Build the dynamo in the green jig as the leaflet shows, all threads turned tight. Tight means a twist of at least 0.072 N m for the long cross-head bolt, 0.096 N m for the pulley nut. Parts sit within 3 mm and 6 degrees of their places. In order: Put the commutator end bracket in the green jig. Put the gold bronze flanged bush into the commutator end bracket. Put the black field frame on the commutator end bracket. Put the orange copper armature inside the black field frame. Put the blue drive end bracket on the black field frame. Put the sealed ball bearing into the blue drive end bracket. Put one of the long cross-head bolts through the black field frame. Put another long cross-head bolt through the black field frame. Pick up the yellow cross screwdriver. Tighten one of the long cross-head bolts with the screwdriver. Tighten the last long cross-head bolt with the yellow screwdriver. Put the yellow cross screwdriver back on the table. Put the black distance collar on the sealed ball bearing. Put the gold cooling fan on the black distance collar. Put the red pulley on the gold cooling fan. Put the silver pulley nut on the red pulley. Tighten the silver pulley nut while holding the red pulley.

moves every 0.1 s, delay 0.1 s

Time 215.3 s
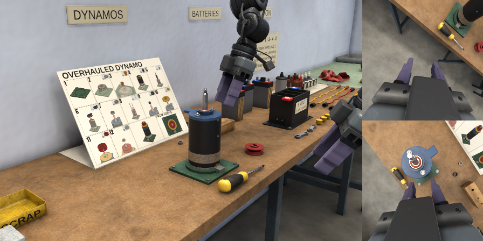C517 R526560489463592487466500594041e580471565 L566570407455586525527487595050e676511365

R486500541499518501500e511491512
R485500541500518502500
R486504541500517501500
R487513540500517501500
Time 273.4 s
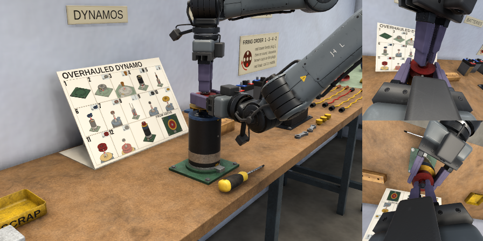C517 R514549476500600500472500404016e590487500 L512553479442500581581500558058e593488398

R500500499500536500500
R500500499500552500500
R500500500500557500500
R500500500500558500500
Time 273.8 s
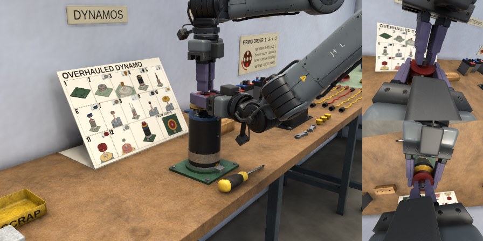C517 R514549476500600500432500426016e594489498 L512553479442500581581500558058e593488398

R500500500500558500500
R500500500500557500500
R500500500500557500500
R500500500500558500500
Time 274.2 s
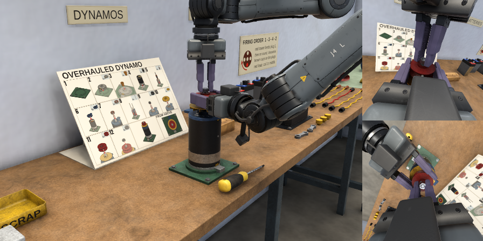C517 R514549476500600500400500505016e599492497 L512553479442500581581500558058e593488398

R500500500500557500500
R500500500500556500500
R500500500500557500500
R500500499500557500500
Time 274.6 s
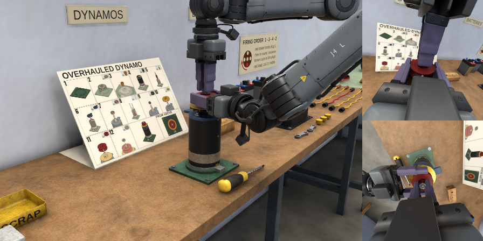C517 R514549476500600500440500580016e602493498 L512553479442500581581500558058e593488398

R500500499500557500500
R500500499500557500500
R500500500500557500500
R500500500499557500500
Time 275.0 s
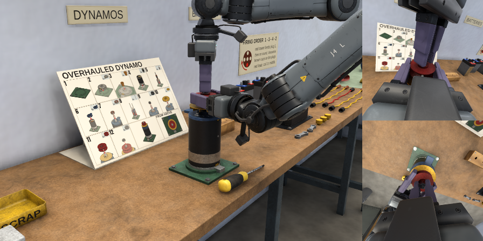C517 R514549476500600500533500594016e602493497 L512553479442500581581500558058e593488398

R500500500499557500500
R500500499500557500500
R500500499500556500500
R500500499500556500500
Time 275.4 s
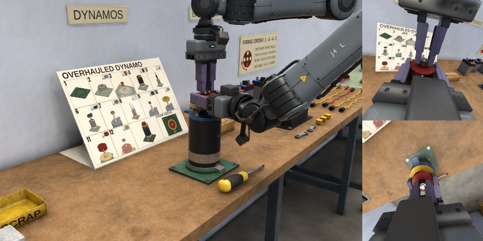C517 R514549476500600500589500545016e600492496 L512553479441500581581500559058e593488398

R500500500499557500500
R500500500499557500500
R500500499500557500500
R500500499500544500500
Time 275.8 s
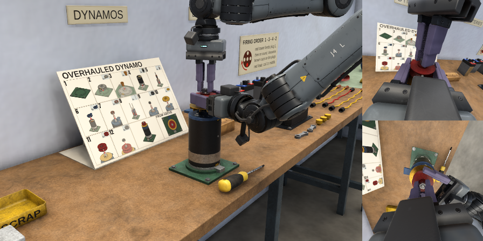C517 R514549476500600500587500451016e594489492 L512553479441500581581500559058e593488398

R500500500500521500500
hold
hold
R500500500500499500510
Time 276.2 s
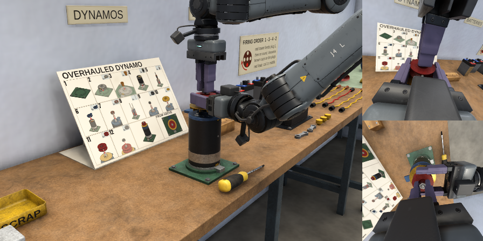C517 R514549476500600500569500427016e593488490 L512553479442500581581500558058e593488398

R500500500500499500509
hold
hold
R500500500500496500500
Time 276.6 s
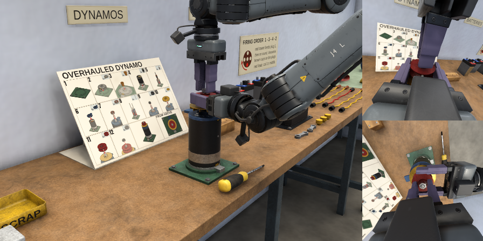C517 R514549476500600500569500428025e593488490 L512553479442500581581500558058e593488398

R500500500500476500500
R500500500500454500500
R501500500500445500500
R500500500500443500500
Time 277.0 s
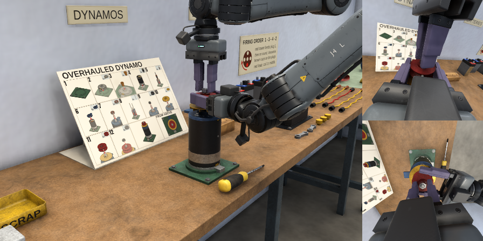C517 R514549476500600500594500467025e596490494 L512553479442500581581500558058e593488398

R500500500500443500500
R500500500500443500500
R500500500500444500500
R500500500499444500500
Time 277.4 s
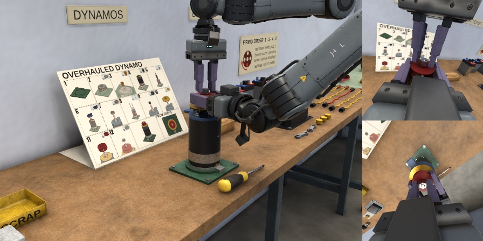C517 R514549476500600501586500551025e600492497 L512553479442500581581500558058e593488398

R500500500499443500500
R500500500500443500500
R499500500500443500500
R500500500500443500500
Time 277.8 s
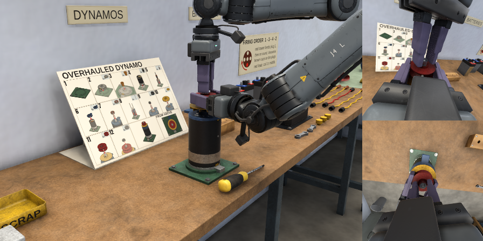C517 R514549476500600500516500599025e602493498 L512553479442500581581500558058e593488398

R500500500500443500500
R500500500500443500500
R500500500500443500500
R500500500500443500500
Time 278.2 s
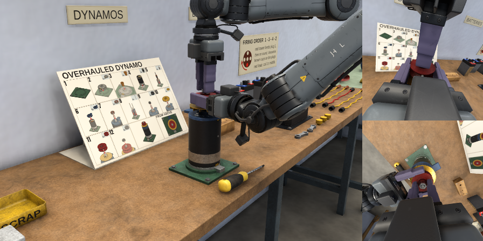C517 R514549476500600500435500576025e602493498 L512553479442500581581500558058e593488398

R500500500500443500500
R500500499500444500500
R500500500500444500500
R500500500500443500500
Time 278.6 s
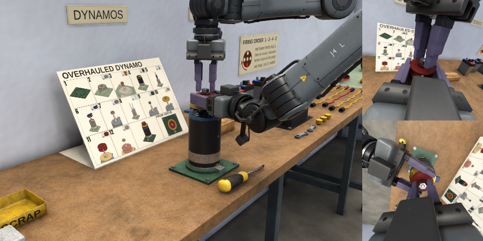C517 R514549476500600500400500499025e599492498 L512553479442500581581500558058e593488398

R500500500500443500500
R500500500500443499500
R500500500500443499500
R500500500500447500475
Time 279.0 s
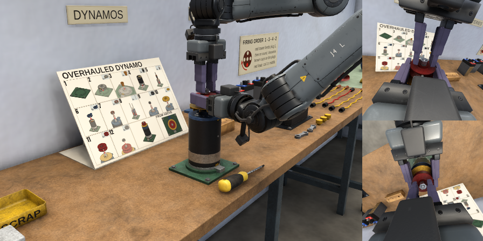C517 R514549476500600500437500422025e592489499 L512553479442500581581500558058e593488398

R500500501500468500500
R500500500500489500500
hold
R500500500
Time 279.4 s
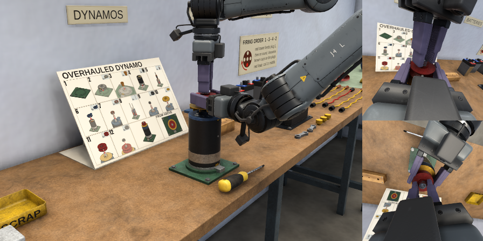C517 R514549476500600500473500404017e590487500 L512553479442500581581500558058e593488398

hold
R500500500500505500500
R500500500500525500500
R500500500500546500500
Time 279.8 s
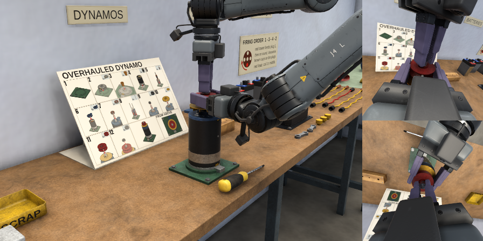C517 R514549476500600500465500406016e591488500 L512553479442500581581500558058e593488398

R500500500500555500500
R500500500500557500500
R500500500500557500500
R500500500500557500500
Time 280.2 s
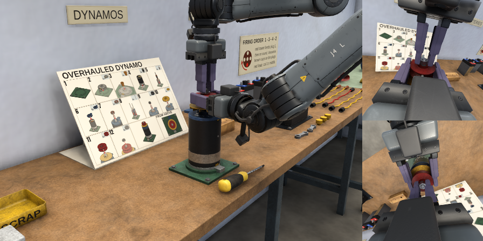C517 R514549476500600500412500453016e596490498 L512553479442500581581500558058e593488398

R500500500500557500500
R500500500500557500500
R500500500500557500500
R500500500500557500500
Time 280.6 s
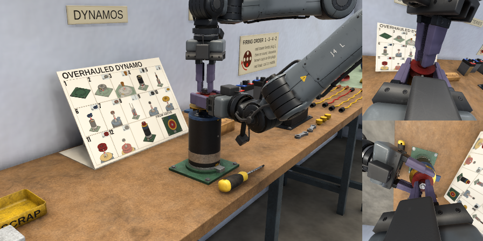C517 R514549476500600500412500548016e601492498 L512553479442500581581500558058e593488398

R500500500500557500500
R500500500500556500500
R500500500500557500500
R501500499500557500500
